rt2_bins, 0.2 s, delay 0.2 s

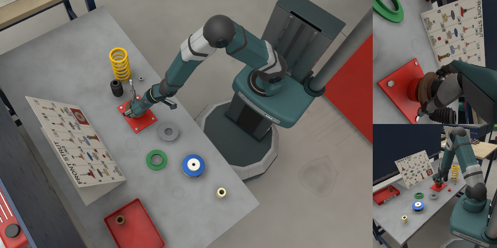R 448 -373 69, -8 -46 -88, 98 -19 0, 87, tips 15 -5 125, 21 96 125, 4 97 125. Base. Camera 825 138 1372, -33 -21 -92, -64 77 6

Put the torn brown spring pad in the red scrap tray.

0 128 128 155 128 128 128 62 128 128 128 128 128 128 128 128 128 128 128 128
